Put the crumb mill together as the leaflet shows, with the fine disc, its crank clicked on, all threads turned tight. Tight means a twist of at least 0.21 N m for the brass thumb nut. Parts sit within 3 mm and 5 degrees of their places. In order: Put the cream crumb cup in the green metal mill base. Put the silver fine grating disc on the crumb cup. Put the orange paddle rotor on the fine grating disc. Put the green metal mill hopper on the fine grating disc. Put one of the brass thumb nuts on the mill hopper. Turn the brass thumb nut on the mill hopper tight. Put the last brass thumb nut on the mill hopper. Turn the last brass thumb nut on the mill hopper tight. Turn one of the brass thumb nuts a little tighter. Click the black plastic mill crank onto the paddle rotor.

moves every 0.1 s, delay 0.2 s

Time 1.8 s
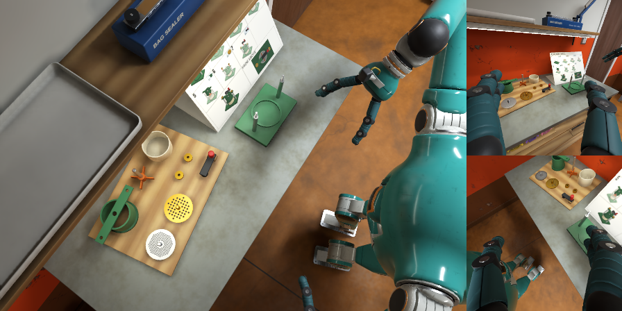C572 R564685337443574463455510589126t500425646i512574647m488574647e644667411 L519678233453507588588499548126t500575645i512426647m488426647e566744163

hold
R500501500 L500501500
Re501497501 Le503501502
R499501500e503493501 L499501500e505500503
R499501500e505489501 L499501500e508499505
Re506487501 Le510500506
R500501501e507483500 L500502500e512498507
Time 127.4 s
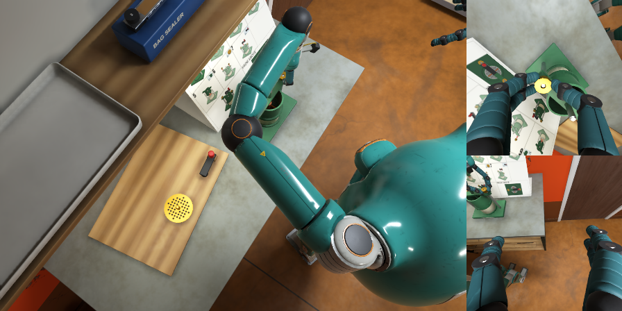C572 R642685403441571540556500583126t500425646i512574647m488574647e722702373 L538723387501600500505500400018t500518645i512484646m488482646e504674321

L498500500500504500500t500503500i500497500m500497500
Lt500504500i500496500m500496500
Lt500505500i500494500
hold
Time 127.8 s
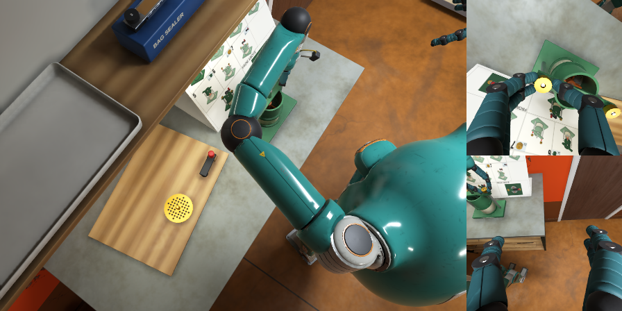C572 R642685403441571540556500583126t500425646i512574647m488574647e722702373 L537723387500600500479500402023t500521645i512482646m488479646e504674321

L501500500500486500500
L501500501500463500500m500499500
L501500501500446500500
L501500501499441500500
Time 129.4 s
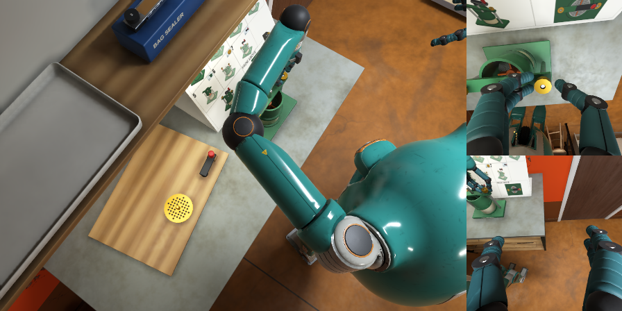C572 R642685403441571540556500583126t500425646i512574647m488574647e722702373 L537723388501600499559500581033t500526645i512476646m488476646e505672321

L499500499499440500500
L499500499499440500500
L499500499499440500500
L499500499499439500500
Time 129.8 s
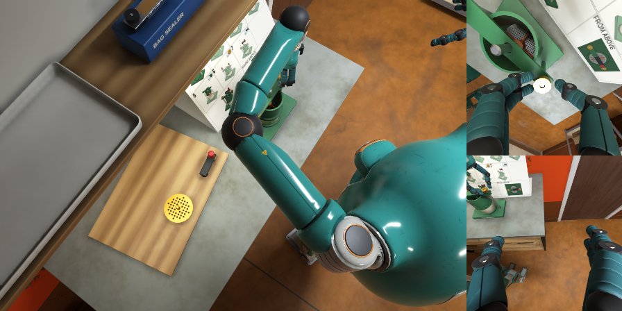C572 R642685403441571540556500583126t500425646i512574647m488574647e722702373 L536723388501600500474500597033t500526645i512476646m488476646e504672321

L500500499500439500500
L501500499500440500500
L501500499499440500500
L501500499499440500500e500493499
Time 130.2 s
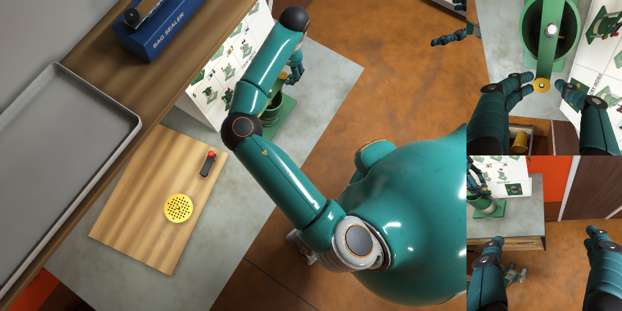C572 R642685403441571540556500583126t500425646i512574647m488574647e722702373 L536723388500600500408500539033t500526645i512476646m488476646e504671320

L501500499500449500500t500492500i500507500m500508500
L500500499500463500500t500488500i500511500m500512500
L500500500500479500500i500511500
Lt500498499i500501500m500502499
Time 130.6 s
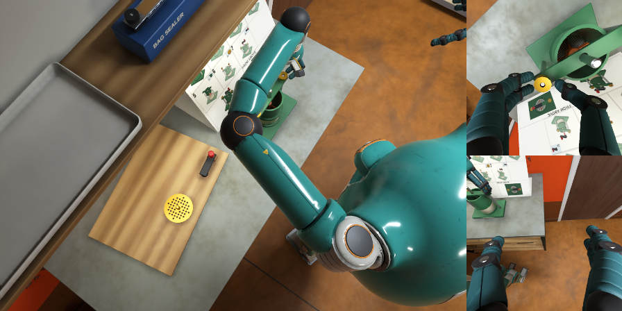C572 R642685403441571540556500583126t500425646i512574647m488574647e722702373 L537723387500600500409500458030t500524645i512477646m488477646e504668320

Lt500495497i500502498m500505497
Lt500492496i500503498m500506497
L499500500500500500500t500494498i500502499m500505498
Lt500493498i500504499m500507498
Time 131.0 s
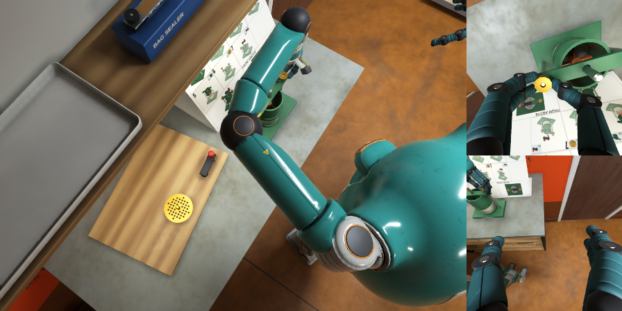C572 R642685403441571540556500583126t500425646i512574647m488574647e722702373 L537723387500600500419500441020t500519646i512482646m488481647e504668320

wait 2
L499499500500525500500
L499499501500550500500
L499500501500559500500
L499500501501560500500t500492497i500506498m500509497
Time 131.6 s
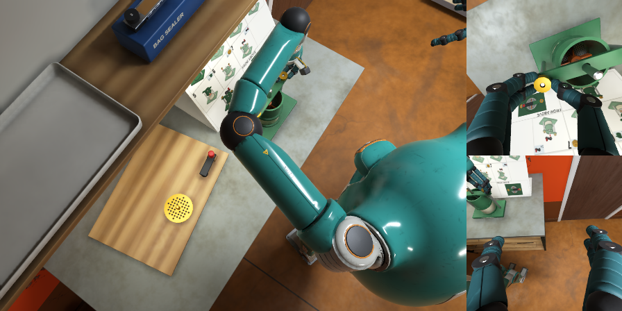C572 R642685403441571540556500583126t500425646i512574647m488574647e721702373 L536723387500600500412500453019t500518645i512482646m488481647e504668320

L499499501501561500500t500491497i500507498m500510497
L500499501500561500500i500508498
L500499501500560500500m500511497
L500499501501560500500
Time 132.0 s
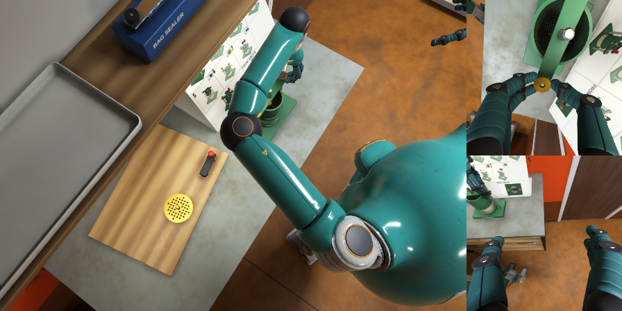C572 R642685403441571540556500583126t500425646i512574647m488574647e722702373 L536723388501600500408501540019t500518645i512482646m488481647e504670320

L500499500501560500500t500490496
L500499500501561500500
L500499500501561500500
L500499500501560500500
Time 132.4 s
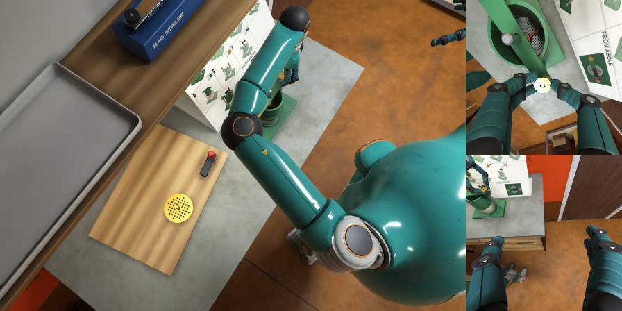C572 R642685403441571540556500583126t500425646i512574647m488574647e721702373 L537723388501600500473501596019t500518645i512483646m488481647e504671321

L500499500501560500500
L500499500501560500500
L500499500501560500500
L501499500501560500500
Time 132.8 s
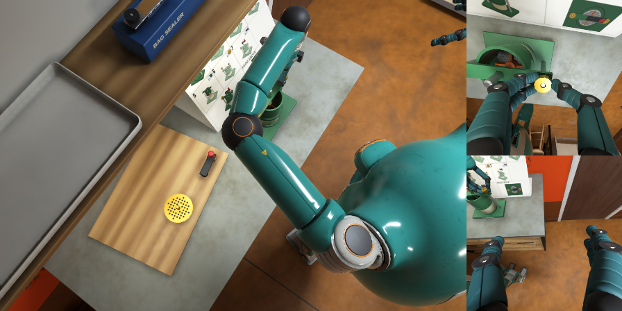C572 R642685403441571540556500583126t500425646i512574647m488574647e721702373 L537723388501600500559500580019t500518645i512483646m488482647e504672321

L501499500501560500500
L500499499501561500500
L500499499501561500500
L500499499500560500500
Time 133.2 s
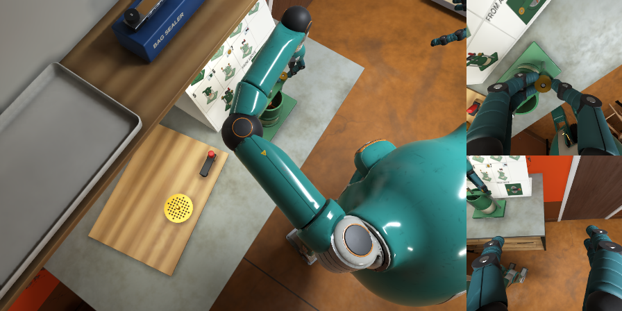C572 R642684403441571540556500583126t500425646i512574647m488574647e721702373 L537723388501600500600499505019t500518645i512483646m488482647e504673321

L500499499500560500500
L500499499501560500500
L499499499501561500500
L499499499500558500500t500492497i500504498m500507497
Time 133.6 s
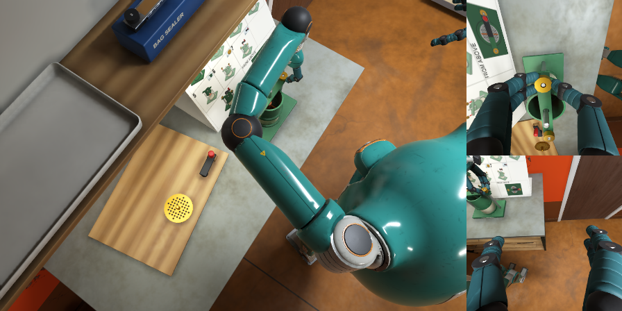C572 R642685403441571540556500583126t500425646i512574647m488574647e721702373 L537723387500600499566499425019t500518645i512483646m488482647e504674321

L499499499500544500500t500497499i500501499m500502499
L500499500500528500500t500501500i500499500m500499500
L500499500500513500500t500502500i500498500m500498500
L500499500500504500500t500503500i500497500m500497500
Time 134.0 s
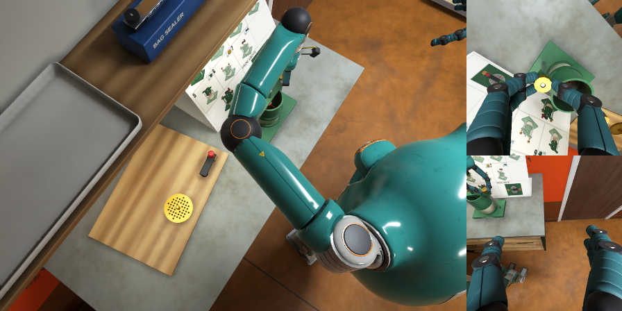C572 R642685403441571540556500583126t500425646i512574647m488574647e721702373 L537723387500600500491500400020t500519645i512483646m488481647e504674321

Lt500504500i500496500m500496500
Lt500505500i500495500m500496500
hold
L500500500500485500500
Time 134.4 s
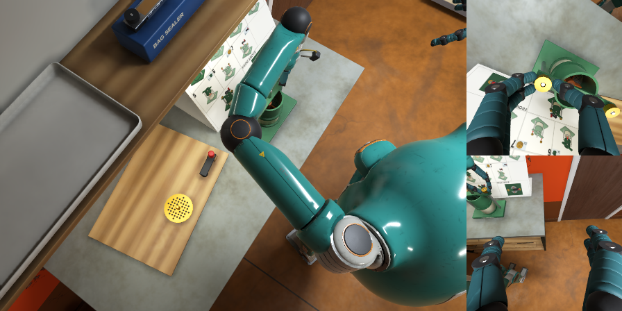C572 R642685403441571540556500583126t500425646i512574647m488574647e722702373 L537723387500600500479500402026t500522646i512479646m488478647e504674321

L501500500500460500500
L501500500499444500500
L501500501499440500500
L501500501499440500500
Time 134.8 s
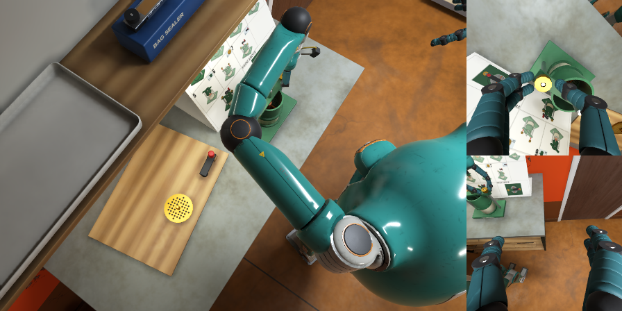C572 R642685403441571540556500583126t500425646i512574647m488574647e722702373 L537723387500600500506500400033t500526646i512476646m488476647e504674321

L500500501500439500500
L500500501500439500500
L500499501500440500500
L500499502499440500500
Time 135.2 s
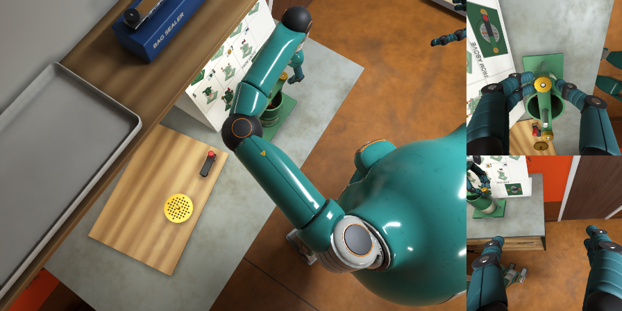C572 R642685403441571540556500583126t500425646i512574647m488574647e722702373 L537723387501600500582499442033t500526646i512476646m488476647e504673321

L499500502499440500500
L499500501500440500500
L499500500500440500500
L499499500499440500500
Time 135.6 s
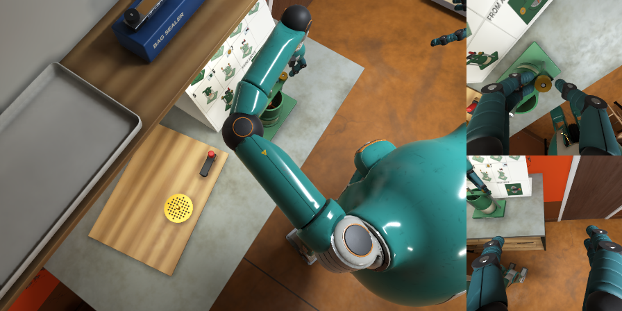C572 R642685403441571540556500583126t500425646i512574647m488574647e722702373 L537723388501600499596500529033t500526646i512476646m488476647e505673321

L499500500499440500500
L499500500499440500500
L498500499500439500500
L498500499500439500500
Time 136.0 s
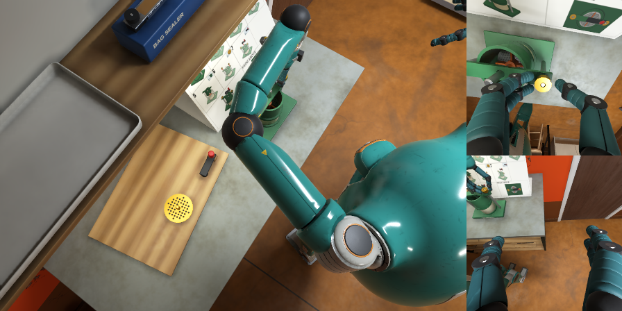C572 R642685403441571540556500583126t500425646i512574647m488574647e721702373 L537722388501600500538500592033t500526646i512476646m488476647e505672321

L499500499499440500500
L500500499499440500500
L500500499499440500500
L500500499499439500500
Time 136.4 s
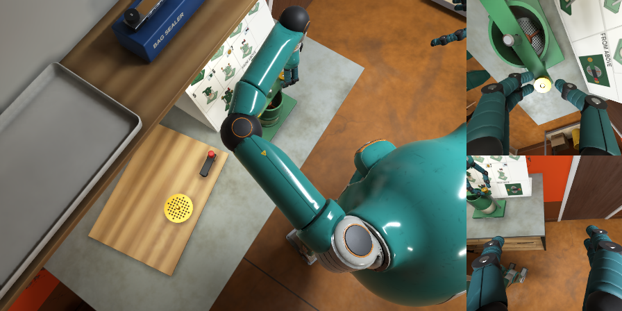C572 R642685403441571540556500583126t500425646i512574647m488574647e721702373 L536723388501600500451500587033t500526646i512476646m488476647e504671320

L501500499499440500500
L501500499500439500500
L501499499500440500500t500499500m500502500
L501499499499450500500t500490500i500509500m500510500e500493499
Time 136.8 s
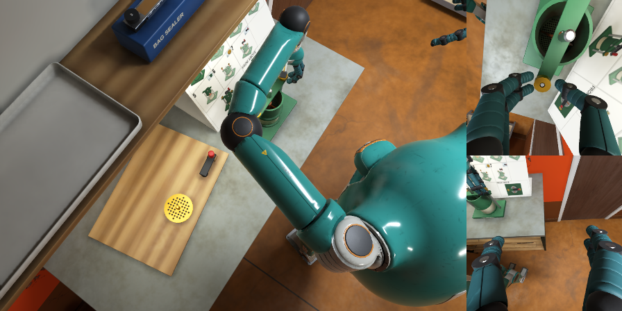C572 R642685403441571540556500583126t500425646i512574647m488574647e721702373 L536723387501600499401501516033t500526646i512476646m488476647e504670320

L500500499499466500500t500498499i500501500m500502499
L500500500500481500500t500494498i500505499m500505498
Lt500495500i500505500m500502500
Lt500496500i500504500m500499500
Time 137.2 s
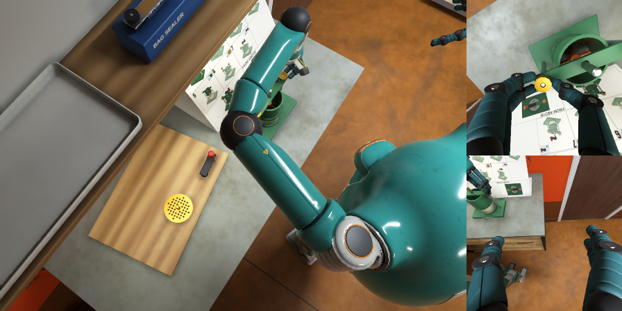C572 R642685403441571540556500583126t500425646i512574647m488574647e721702373 L537723387500600499415500447023t500521646i512480647m488480647e504668320

L500500500500500500500t500503500i500504500m500499500
L500501500t500498499i500502499m500503499
Lt500493497i500505498m500507498
L499501500500516500500
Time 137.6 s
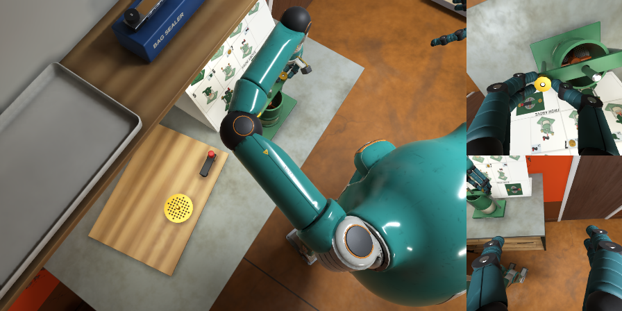C572 R642685403441571540556500583126t500425646i512574647m488574647e721702373 L537722387500600500419500441022t500520645i512482647m488480646e504668320

L499500500500540500500t500494499m500505499
L499500501500555500500t500494499i500505499
L499501501501559500500t500493498i500505498m500506498
L499501501501560500500t500492497i500506498m500507498
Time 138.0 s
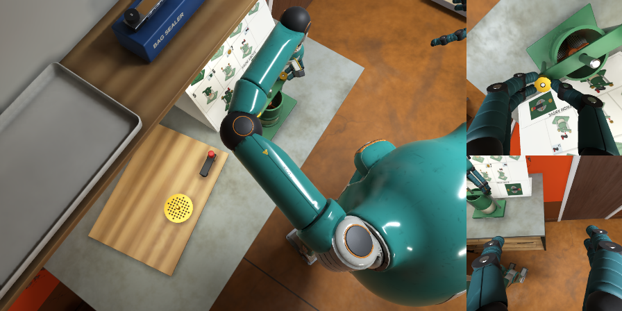C572 R642685403441571540556500583126t500425646i512574647m488574647e721702373 L537723387500600500403500476019t500519645i512483646m488481646e504668320

L499501501500561500500t500491497i500507498m500508498
L500501501500560500500i500507498
L500501501501560500500t500491497
L500501501501560500500
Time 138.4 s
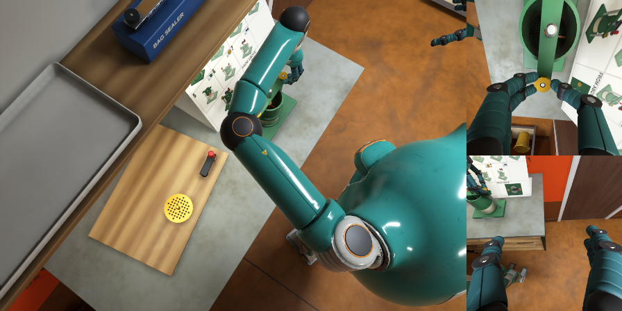C572 R642685403441571540556500583126t500425646i512574647m488574647e721702373 L536723387501600499421501561019t500518645i512483646m488481646e504670320

L500501501501560500500
L501501501500560500500
L501501501500560500500
L501501500501561500500
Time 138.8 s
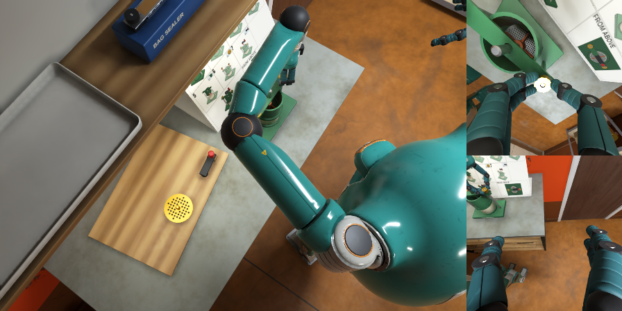C572 R642685403441571540556500583126t500425646i512574647m488574647e721702373 L537723388501600500498500600018t500518645i512483646m488481646e504671321

L501501500501560500500
L501501500501560500500
L501501499501561500500
L500501499501561500500
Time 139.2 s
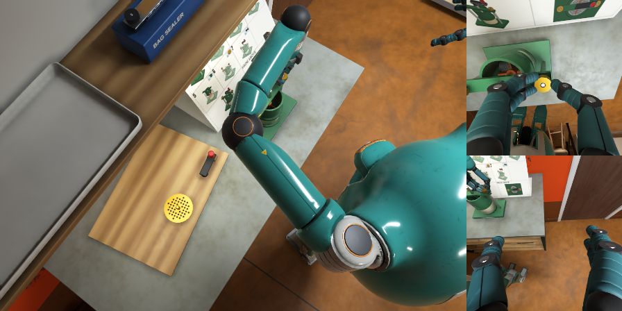C572 R642685403441571540556500583126t500425646i512574647m488574647e721702373 L537723388500600499577500564018t500518645i512483646m488482646e505672321

L500501499500560500500
L500501499500560500500
L500501499501561500500
L499501499501561500500
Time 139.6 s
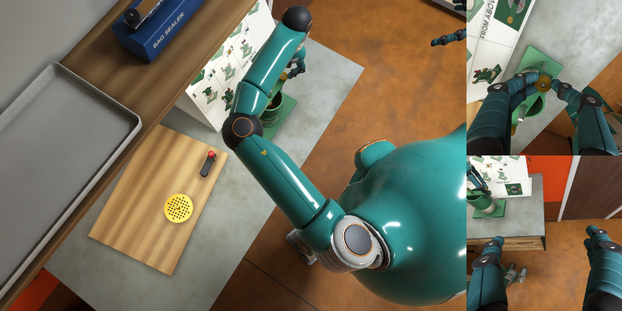C572 R642685403441571540556500583126t500425646i512574647m488574647e721702373 L538723388500600499598500480018t500518645i512484646m488482646e504673321

L499501499500560500500
L499501499500560500500
L498501499500559500500i500506498
L498501499500550500500t500496498i500503499m500504499
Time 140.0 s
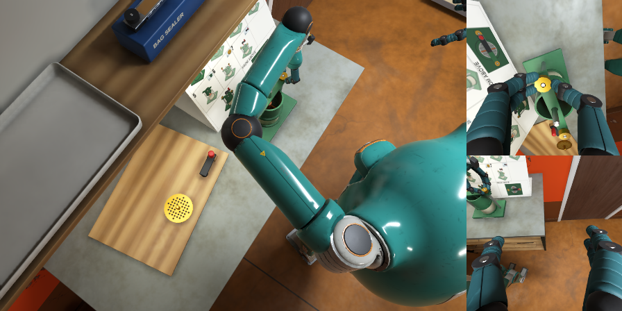C572 R642685403441571540556500583126t500425646i512574647m488574647e721702373 L538723387500600500545500411018t500518645i512484646m488482646e504674321

L499501499500535500500t500501500i500499500m500499500
L499501500500519500500t500502500i500499500m500498500
L499501500500508499500t500503500i500497500m500497500
Lt500504500i500497500m500496500
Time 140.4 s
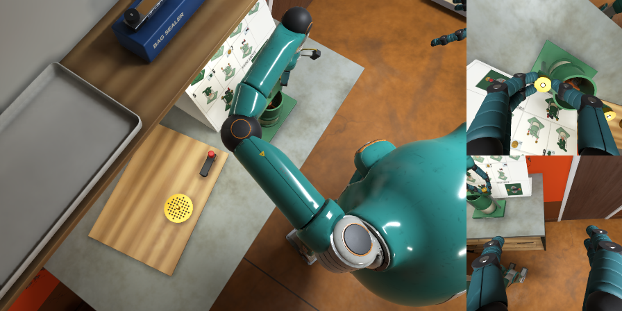C572 R642685403441571540556500583126t500425646i512574647m488574647e721702373 L537723387500600500482500402021t500519645i512482646m488481647e504674321

Lt500504500i500495500m500496500
Lt500503500
L500499500500492500500t500502500i500497500
L501500500500470501500
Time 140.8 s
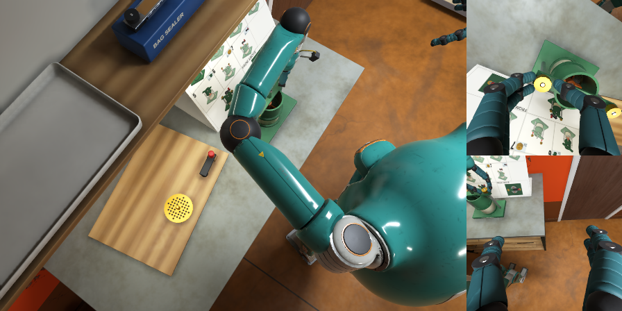C572 R642685403441571540556500583126t500425646i512574647m488574647e721702373 L537723387501600500479500402029t500524645i512478646m488477647e504675321

L501500501500450501500
L501500501500442500500
L501500501499440499500
L500500501499439500500
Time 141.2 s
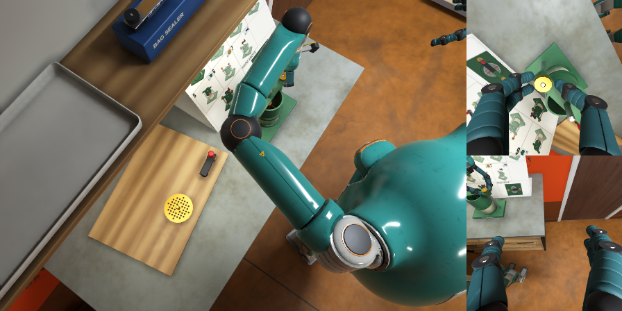C572 R642685403441571540556500583126t500425646i512574647m488574647e721702373 L537723387500600500529500404032t500525645i512476646m488476647e504674321

L500500501499439500500
L500499501500439500500
L500499502500439500500
L500500501500439500500
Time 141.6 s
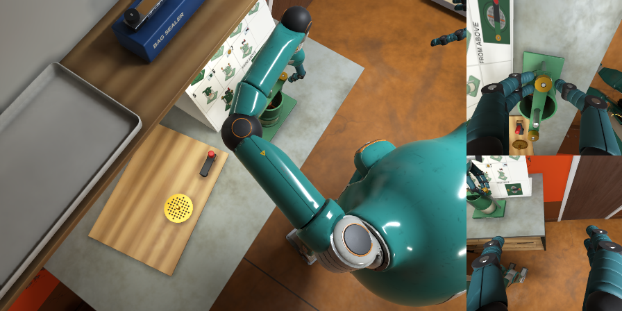C572 R642685403441571540556500583126t500425646i512574647m488574647e721702373 L537723388501600499593499464032t500525645i512476646m488476647e504674321

L500500501499441500500
L499500501499440500500
L499500501499439500500
L498500500500440500500
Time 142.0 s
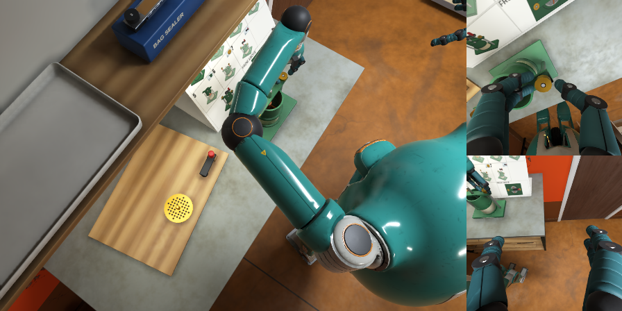C572 R642685403441571540556500583126t500425646i512574647m488574647e721702373 L537723388501600500586500551032t500525645i512476646m488476647e504673321

L498500500500440500500
L499500499499440500500
L499500499499439500500
L499500499499440500500
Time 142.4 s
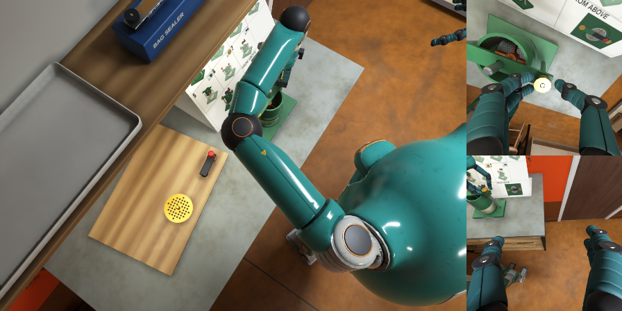C572 R642685403441571540556500583126t500425646i512574647m488574647e721702373 L537723388501600500514500599032t500525645i512476646m488476647e504672321

L499500499499441500500
L500500499499440500500
L500500499500440500500
L500500499500439500500
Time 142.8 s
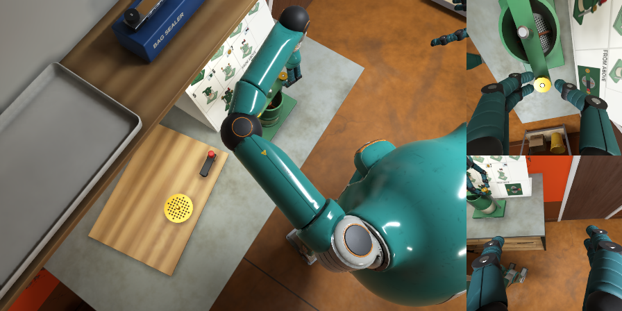C572 R642685403441571540556500583126t500425646i512574647m488574647e721702373 L536723388501600500432501573032t500525645i512476646m488476647e504671321

L501500499499439500500
L501500499499440500500
L501500499499445500500t500495500i500505500m500506500e501493499
L501500499500459500500t500491500i500508500m500509500
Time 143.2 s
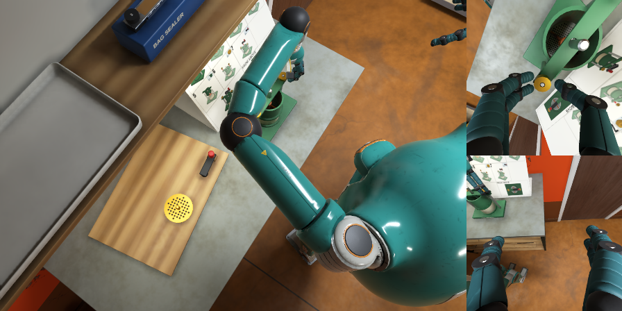C572 R642685403441571540556500583126t500425646i512574647m488574647e721702373 L536723387501600500400500491032t500525645i512476646m488476647e504670320

L500500500500475500500t500497499i500502499m500503499
L500501500500489500500t500497500i500503500m500503500
Lt500501500i500504500m500501500
L500500500500500500500i500503500m500500501
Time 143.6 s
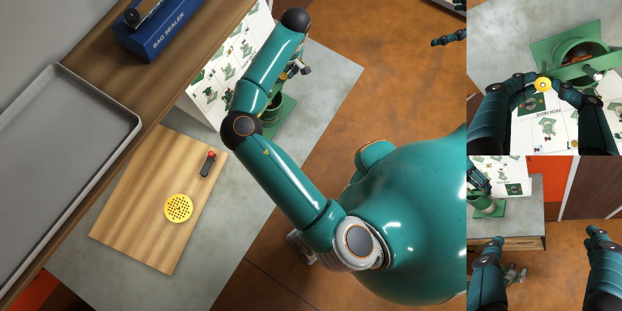C572 R642685403441571540556500583126t500425646i512574647m488574647e721702373 L537723387500600500419500442022t500520645i512481646m488480646e504668320

Li500499500m500501500
L499500500500508500500t500496499i500502499m500504499
L499500500500530500500t500494498i500503499m500505498
L499500500500550500500
L499501501500558500500t500495498i500505498m500505498
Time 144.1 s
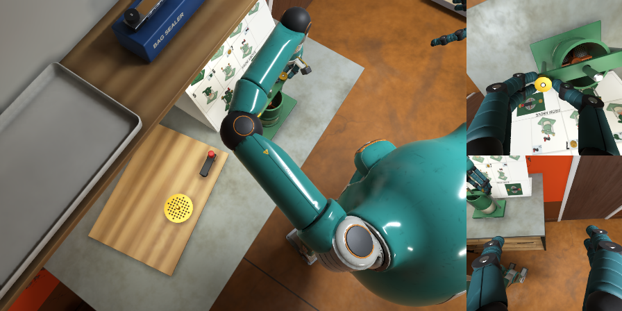C572 R642685403441571540556500583126t500425646i512574647m488574647e722702373 L537723387500600500417500445022t500520645i512482646m488481647e504668320

L499501501501560500500t500494498i500506498
L499500501501561500500t500493498i500507498m500506498
L499500501500560500500t500492498i500507498m500507498
L500501501500561500500t500491497i500508498m500508498
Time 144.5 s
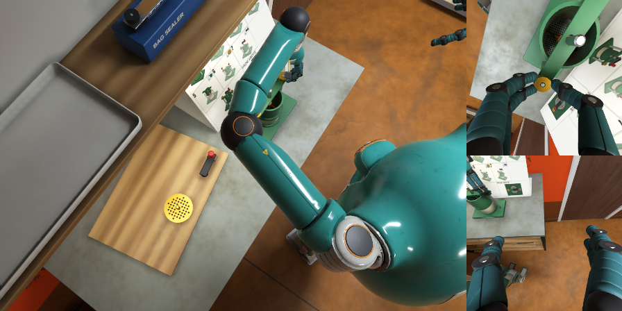C572 R642685403441571540556500583126t500425646i512574647m488574647e722702373 L536723387501600500403501522020t500519645i512482646m488482646e504670320

L500501501501561500500
L500501501501560500500
L500501501501560500500m500508497
L500501501501560500500
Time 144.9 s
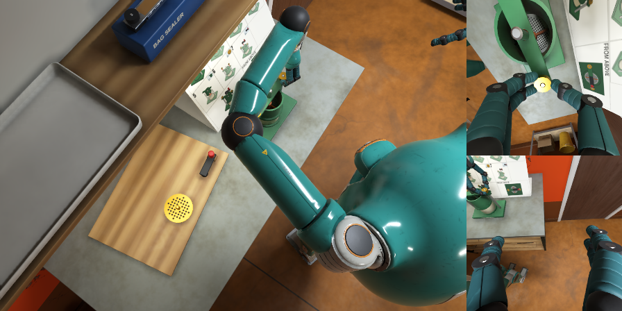C572 R642685403441571540556500583126t500425646i512574647m488574647e722702373 L537723388501600500457501590019t500518645i512482646m488482647e504671321

L500501500501560500500
L500501500500561500500
L500501500500560500500
L500501500501560500500
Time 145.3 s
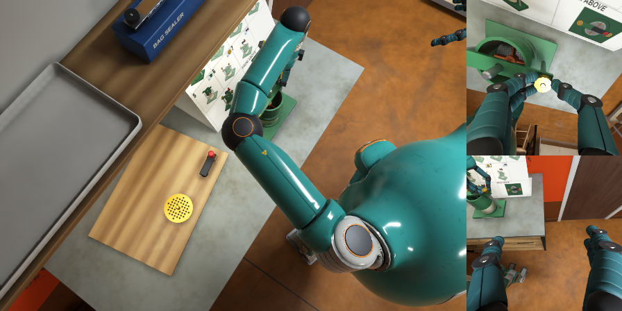C572 R642685403441571540556500583126t500425646i512574647m488574647e722702373 L537723388501600500544500590019t500519645i512483646m488482646e504672321

L501501500501560500500
L500501499501560500500
L500500499501560500500
L500500499501560500500
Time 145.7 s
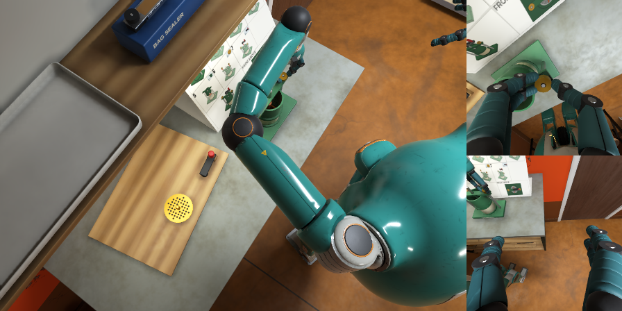C572 R642685403441571540556500583126t500425646i512574647m488574647e722702373 L537723388500600500598500522019t500519645i512483646m488483646e505673321

L500501499500560500500
L500500499500560500500
L499500499500560500500
L499500499501561500500
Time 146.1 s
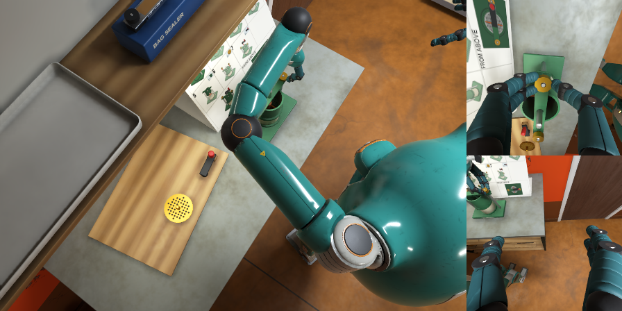C572 R642685403441571540556500583126t500425646i512574647m488574647e721702373 L537723387500600500578500437019t500519645i512483646m488483646e504674321

L499500499501556500500t500493498i500505498m500504499
L499500499500541500500t500498500i500501500m500501500
L499500500500525500500t500501500i500499500m500499500
L500501500500512500500t500503500i500498500m500498500
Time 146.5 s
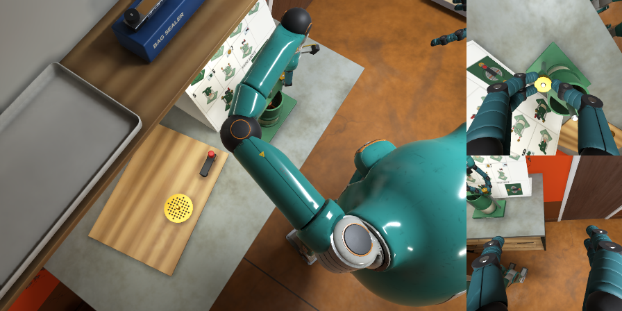C572 R642685403441571540556500583126t500425646i512574647m488574647e721702373 L537723387500600500502500400019t500519645i512483646m488483646e504674321

Lt500504500i500497500m500497500
Lt500504500i500497500m500496500
L500500500i500497500
L500500500500498500500i500497500m500497500
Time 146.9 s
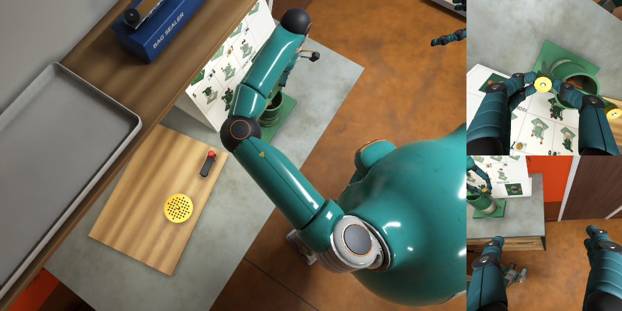C572 R642685403441571540556500583126t500425646i512574647m488574647e721702373 L537723387500600500479500402025t500522645i512480646m488480646e504674321

L500500500500480500500t500501500
L501500501499456500500
L501499501499443500500t500501500i500499500m500499500
L501499501499440500500
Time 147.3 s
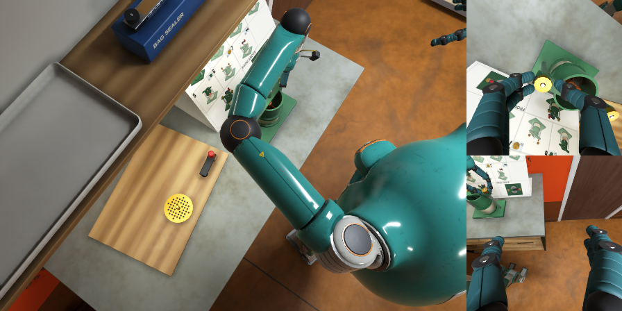C572 R642685403441571540556500583126t500425646i512574647m488574647e721702373 L537723387500600500491500400031t500525645i512477647m488477646e504674321

L501500501500440500500
L500500501500440500500
L500500501500439500500
L500500502499440500500
